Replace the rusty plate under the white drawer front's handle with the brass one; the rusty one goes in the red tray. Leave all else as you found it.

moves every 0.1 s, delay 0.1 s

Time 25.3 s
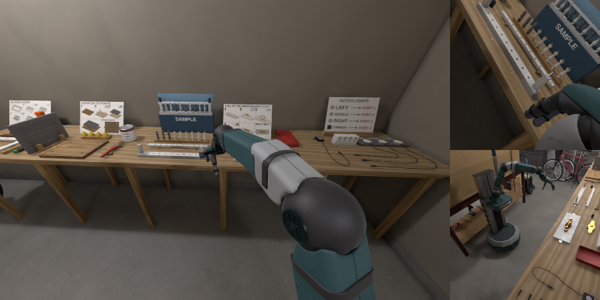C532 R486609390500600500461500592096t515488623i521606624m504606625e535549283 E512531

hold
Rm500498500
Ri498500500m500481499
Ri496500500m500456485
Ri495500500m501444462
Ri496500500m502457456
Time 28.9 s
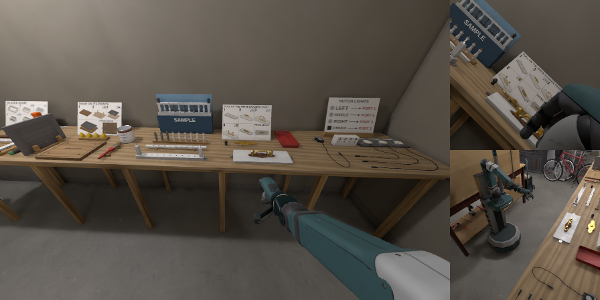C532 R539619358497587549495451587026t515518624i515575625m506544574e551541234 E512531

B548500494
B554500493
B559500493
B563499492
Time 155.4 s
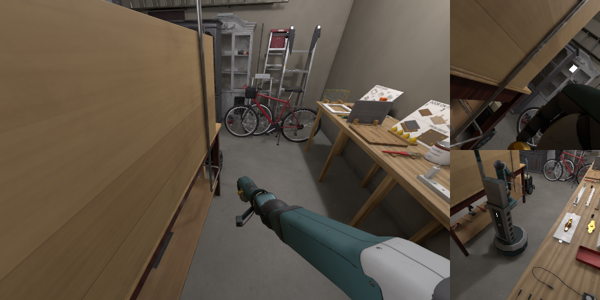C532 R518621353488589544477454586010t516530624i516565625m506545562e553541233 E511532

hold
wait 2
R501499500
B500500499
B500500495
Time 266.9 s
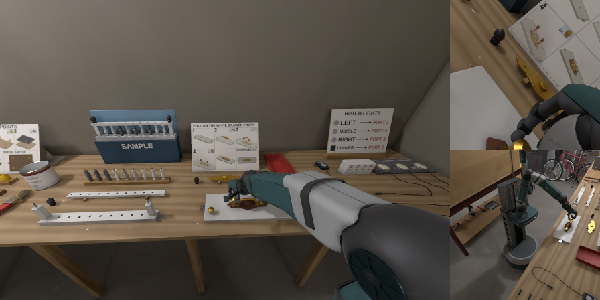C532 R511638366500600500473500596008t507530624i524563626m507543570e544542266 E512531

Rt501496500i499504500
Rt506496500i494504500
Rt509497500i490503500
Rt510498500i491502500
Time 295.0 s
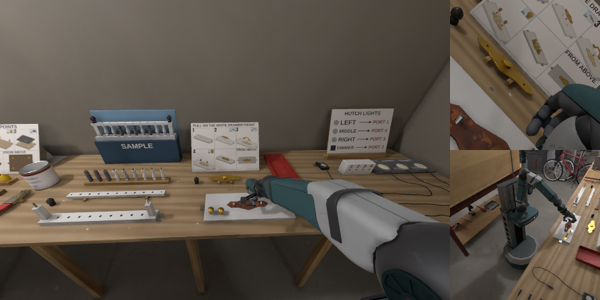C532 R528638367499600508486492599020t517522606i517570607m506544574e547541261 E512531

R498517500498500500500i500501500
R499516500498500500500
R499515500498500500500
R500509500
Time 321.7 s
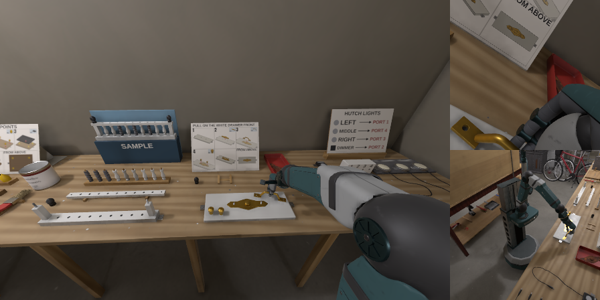C532 R555638377492600501519500598005t515534625i520554626m505554626e551543271 E512531

hold
R500492500
R500485500
R500483500
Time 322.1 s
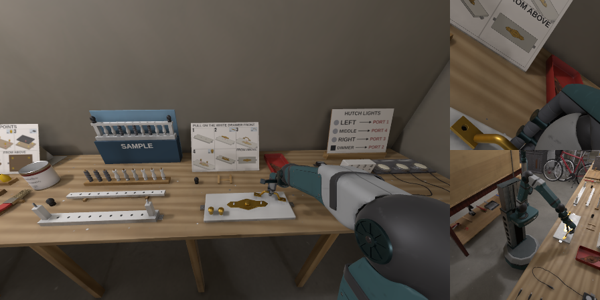C532 R555635377492600501519500598005t515534625i520554626m505554626e551542269 E512531

R500485500
R500490500
hold
hold
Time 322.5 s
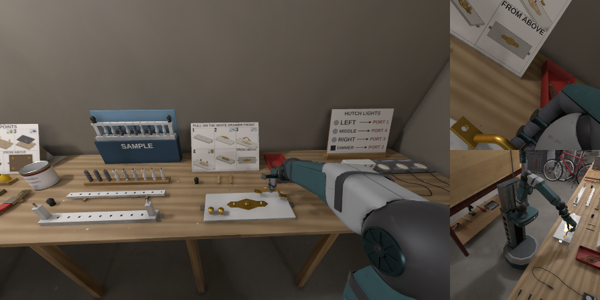C532 R555631377492600501519500598005t515534625i520554626m505554626e551542267 E512531

hold
R491500497500497499500
R479500493500494499500
R467499488500492499500
R458499485500490499500
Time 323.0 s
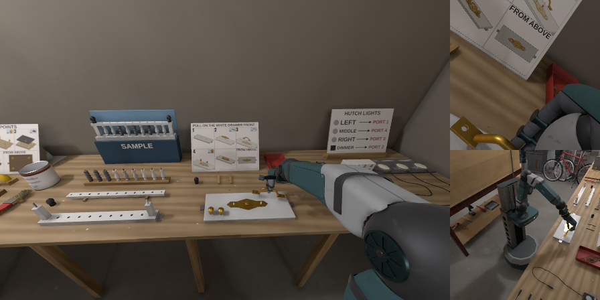C532 R549631375493600501513500599005t515534625i520554626m505554626e550541265 E512531

R454499484500488499500
R455500484500488499500
R464502488500491500500
R476504492500494500500
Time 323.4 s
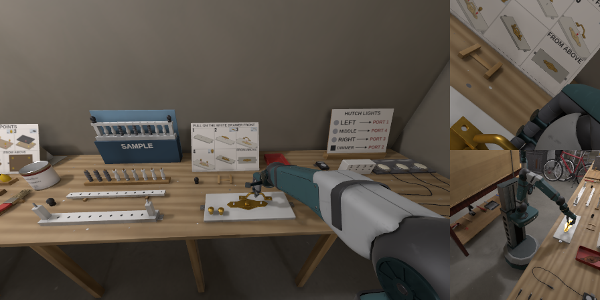C532 R532631369495600500496499600005t515534625i520554626m505554626e548541260 E512531

R487503496
hold
hold
R498500500
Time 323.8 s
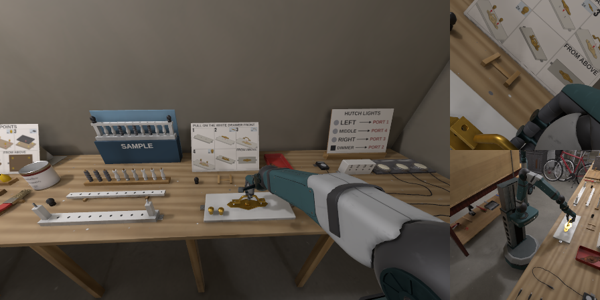C532 R527632367494600500492499600005t515534625i520554626m505554626e548541260 E512531

hold
hold
R500501500
R500503501
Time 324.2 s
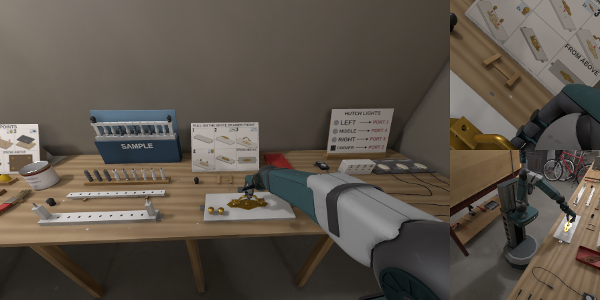C532 R527632367494600500492499600005t515534625i520554626m505554626e547541260 E512531

R499504501501500500500
R500505500
R500505499
R500505500
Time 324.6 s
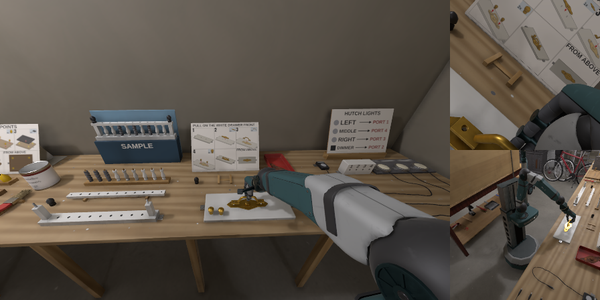C532 R526634367494600501492499600005t515534625i520554626m505554626e547541261 E512531

R500505500
R500505500
R500504500
hold
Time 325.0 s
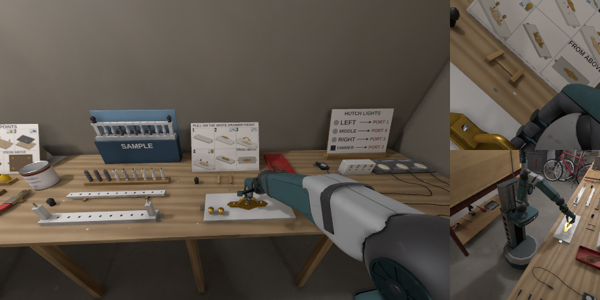C532 R526637367494600501492499600005t515534625i520554626m505554626e547541263 E512531

hold
hold
Rt500507498i500495498m500497498
Rt499500500i500499500m500499500
Rt500498500i500502500m500502500
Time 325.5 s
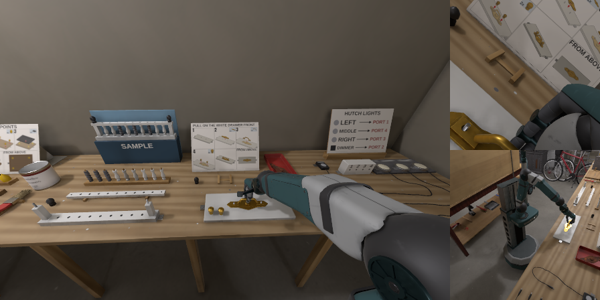C532 R526637367494600501492499600006t515533625i521555626m505554626e547541263 E512531

Rt500496500i500504500m500505500
Rt500492499i500512499m500513499
Rm500510499
Rt500498500i500507500
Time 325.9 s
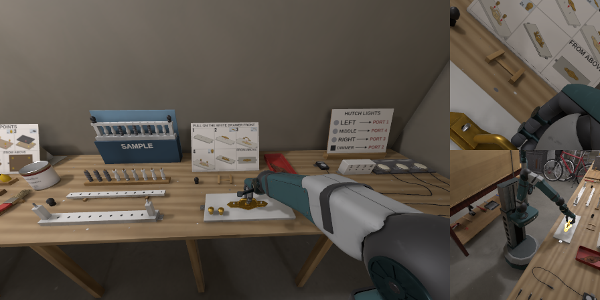C532 R526637367494600501492499600022t515527624i521564625m505564625e547541263 E512531

Rt500502500i500501500m500501500
R500496500500499499500t500501500i500501500m500502500
R500488500499496497500
R500483500499495496500
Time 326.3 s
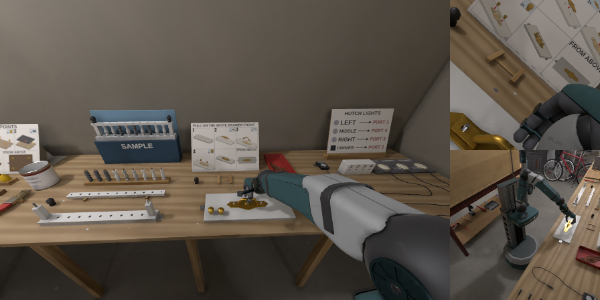C532 R526634367496600500490499599024t515527624i521566625m505567625e547541262 E512531

R499483500500495496500t500499500
R499488500500496497500
R500494500
hold
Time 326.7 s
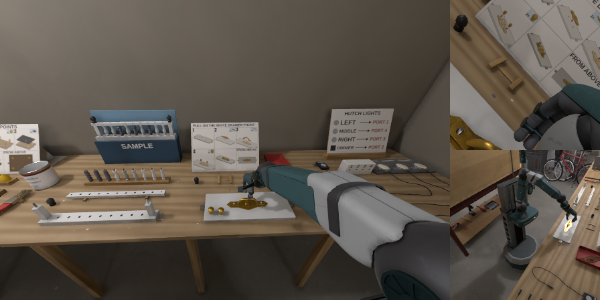C532 R526629367500600500484500599026t515527624i521567625m505567625e548541260 E512531

R500500500
hold
Rt500499501i500502501m500499500
Rt500491502i499512502m500491494
Rt500477502i497525502m500481478
Rt500467499i495533498m501479462
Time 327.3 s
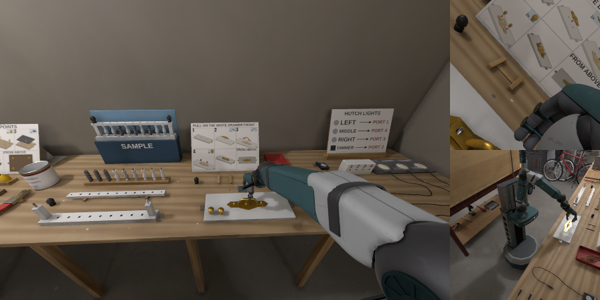C532 R526629367500600500484500599031t515522626i520574627m504562622e547541260 E512531

Rt501470497i496527496m502487460
Rm502495471
Ri499506498m500498488
Rt500497499m500499494
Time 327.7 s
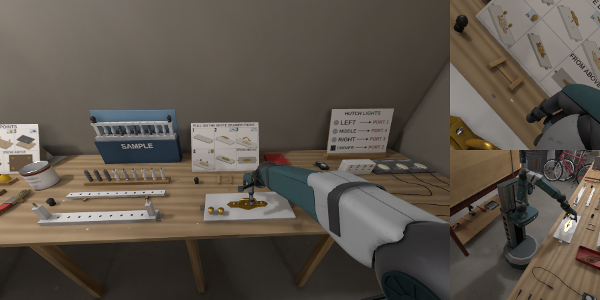C532 R526629367500600500484500599070t515490624i516605624m506544578e548541260 E512531

hold
R497500499500499500500t500513501i500486502
R490500496500498500500t500516501i500483501
R484500493500496500500t500515501i500485501
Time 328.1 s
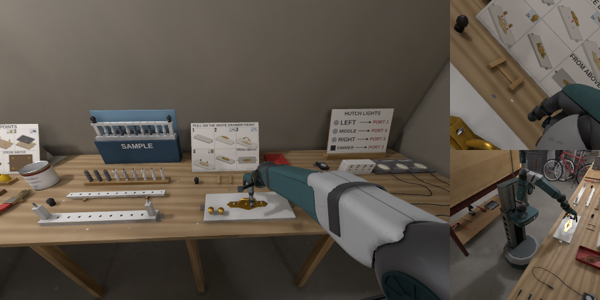C532 R525629367500600500483500599062t516494624i515598625m506544574e547541259 E512531

R480500492500495500500t500512500i500489500
R479500491500495500500t499513500i499487500
R479500491500495500500t500513500i500488500
R479500491500495500500t500511500i500490500
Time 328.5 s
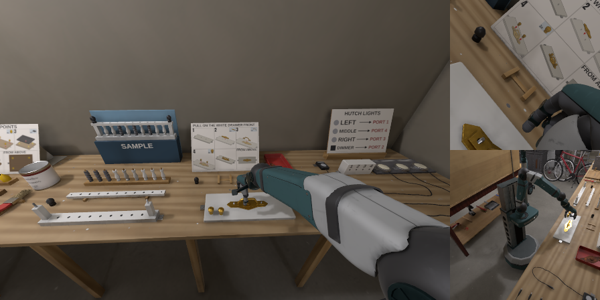C532 R517629363500600500476500597036t515511625i515581625m506544574e547540258 E512531

R478500491500495500500t500503500i500497500
R478500491500495500500t500499500i500498500
R478499491500495500500t500502500i500498500
R478500491500495500500i500495499
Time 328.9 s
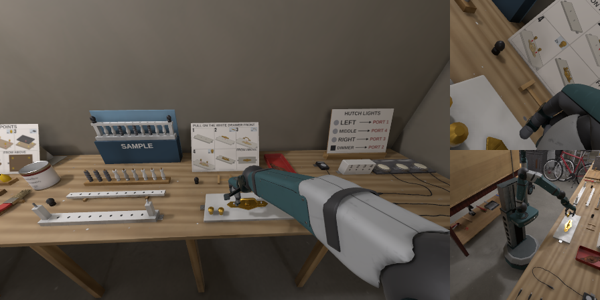C532 R509629360500600500469500595028t515517625i515575625m506544574e546540257 E512531

R478500491500495500500t500502500i500498500
R479501492500495500500t500503499i500496499
R480504492500495500500t500501500i500501501
R484509493500496500500i500501500
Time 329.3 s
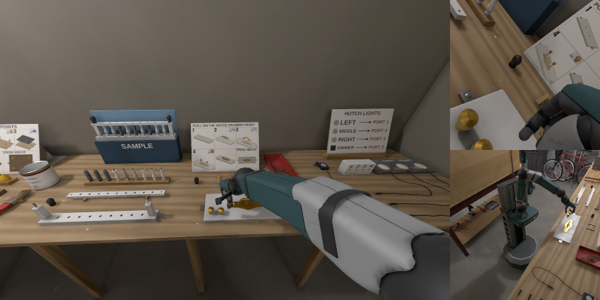C532 R500630356500600500461500592022t515520624i515572625m506543574e545540257 E512531

R490513496
R495512498
R498507499
R499502499500500500500
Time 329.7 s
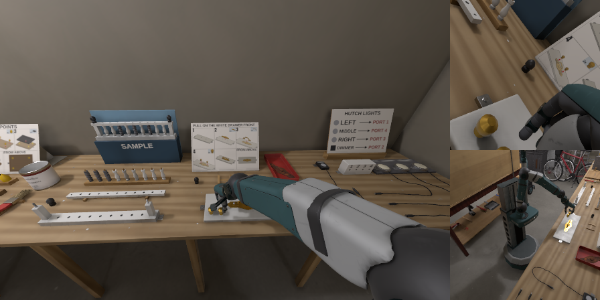C532 R497634355500600500459500591023t515520625i515573625m506544574e544541259 E512531

hold
hold
R500507500t500502500i500499500
R500514499t500506499i500495499m500500499
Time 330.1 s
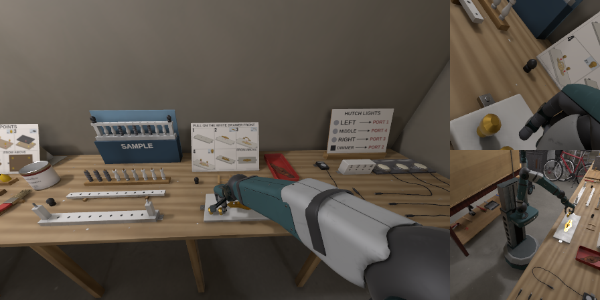C532 R496636355500600500459500591023t515521625i515573625m506544574e544541260 E512531

R500517499t500503500i500499500m501500500
R500514500t500506499i500495499m500500499
R500508500t500501500i500500501m500500501
Rt500498500i500501500
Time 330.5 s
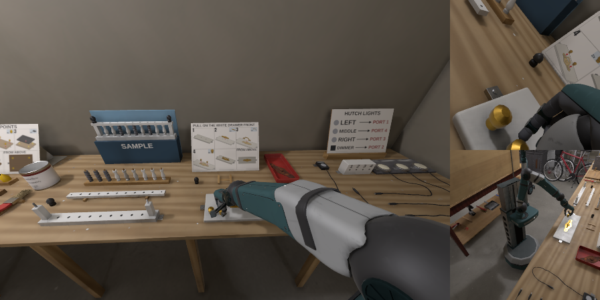C532 R496642355500600500458500591016t516526624i516570625m506543574e543541262 E512531

hold
Rt500503500i500496500
Rt500504500i500497500
hold
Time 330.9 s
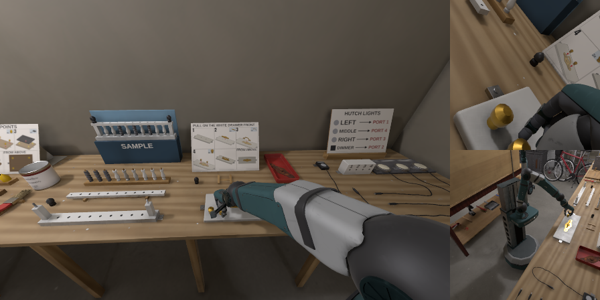C532 R496642355500600500458500591015t516526624i516569625m506543574e543541262 E512531

Rt499503500i499496500
Rt499503500
Rt500503500
Rt500501500i500499500
Rt500505499i501494499m500500498
Rt501509497i502490497m500500497
Rt501511497i502489497m500500497
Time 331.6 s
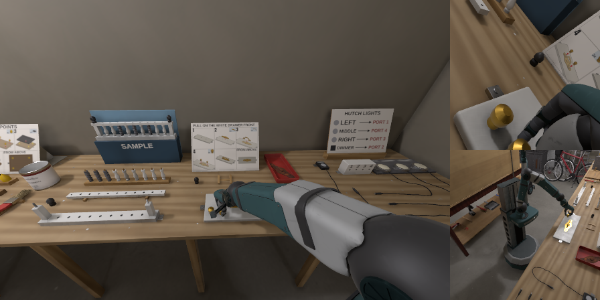C532 R496641355500600500458500591011t515529624i515566625m506543573e543541262 E512531

Rt501512497i502488497m500500497
Ri501489497m500500497
Rm500500497
Rm500500497
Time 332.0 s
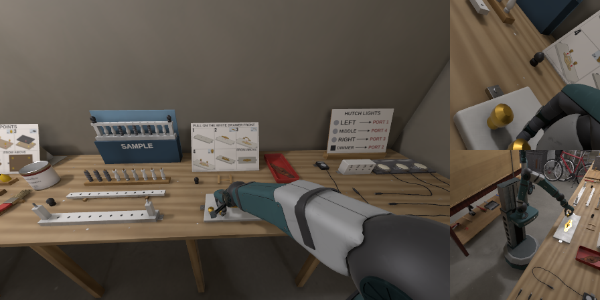C532 R496642355500600500458500591010t515529624i515565625m506544569e543541262 E512531

hold
R500499500m500500497
R500491500
R502482502m500500497
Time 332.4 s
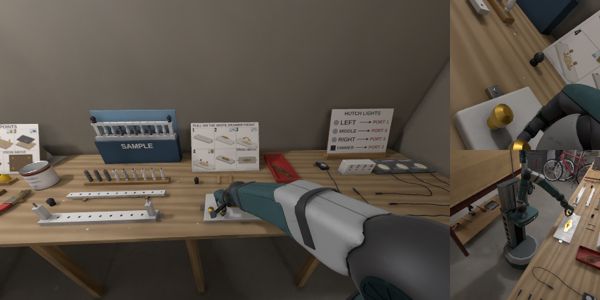C532 R496640354500600500458500591010t515529624i515565625m506544566e543541261 E512531

R512479509500503500500
R523482518500507500500
R530490524500509500500m500501498
R531498524500509500500
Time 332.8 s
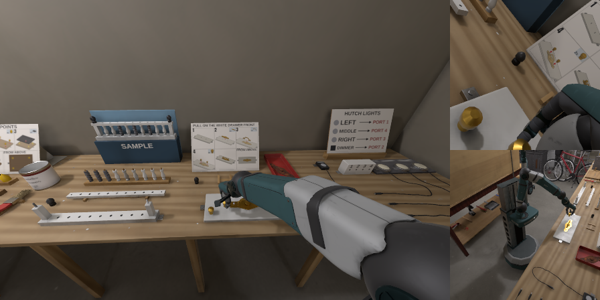C532 R504633361500600500466500594010t515529624i515565625m507544564e545541261 E512531

R524506518500506500500
R515510510500503500500
R507507505
hold
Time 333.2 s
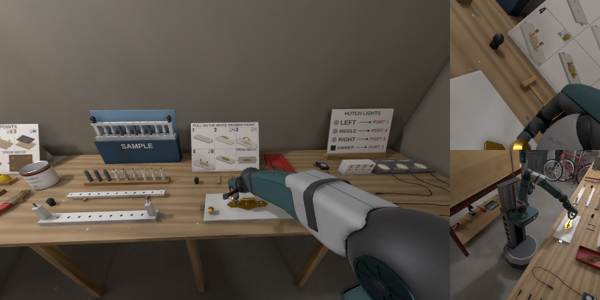C532 R511636366500600499472500596010t515529624i515565625m507545563e544542265 E512531

R502500500501500500500
hold
R501500500
hold
R500502500
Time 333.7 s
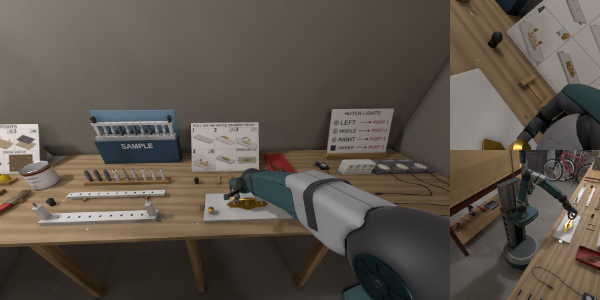C532 R511636366500600500472500596010t515529624i515565625m507545563e544542265 E512531

R499504500
R499506500
R500505500
R500503500
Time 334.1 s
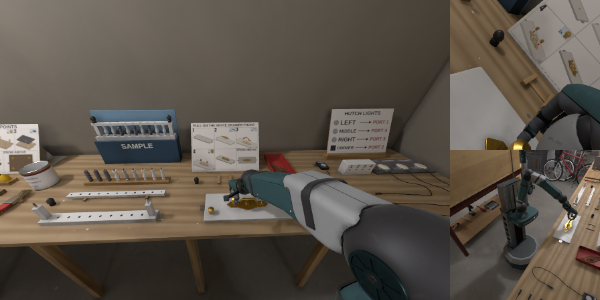C532 R511638366500600500472500596011t515529624i515565625m507545563e544542266 E512531

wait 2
Rt501505499i501495499m500500501
Rt500496500i500504500m500500502
Rt498495500i501505500m500500503
Rt493497500i507503500m500500503
Rt487502500i512498500
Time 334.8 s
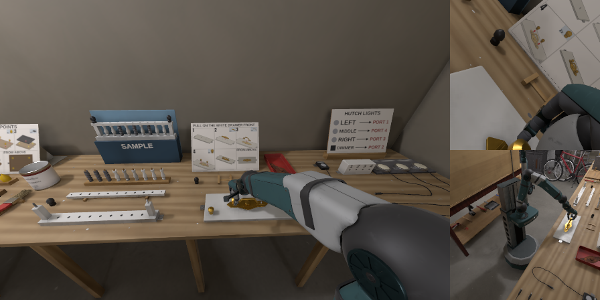C532 R511638366500600500472500596016t515526624i516568625m507545565e544542266 E512531

Rt485506500i514494500m500500502
Rt490508500i510492500
Rt498510500i503492499m500500502
Rt506512499i496489498
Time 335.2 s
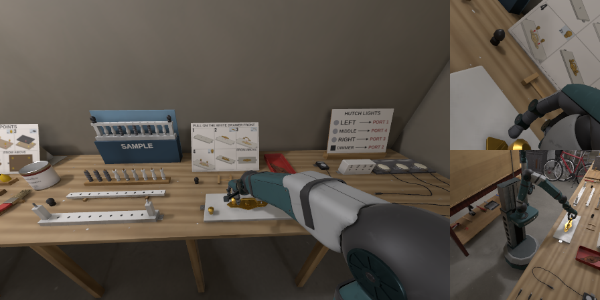C532 R511638366500600500472500596008t500531624i531562625m506544567e544542266 E512531

Rt509512499i493488497
Rt511508499i495492498
R500500501i495493497
Rt511507499m500500501
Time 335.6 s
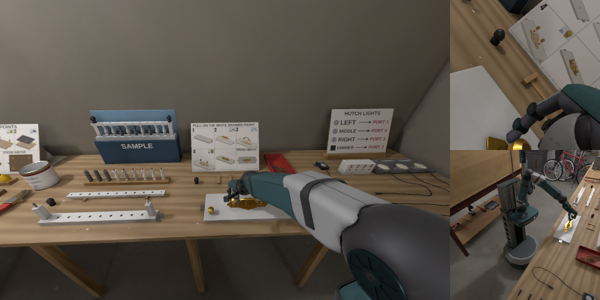C532 R511638366500600500472500596003t502534625i528558625m506545568e544542266 E512531

Rt511508498i494494497
Rt512509497i494493497
Rt512510497i493493497
Rt511511496i494492496
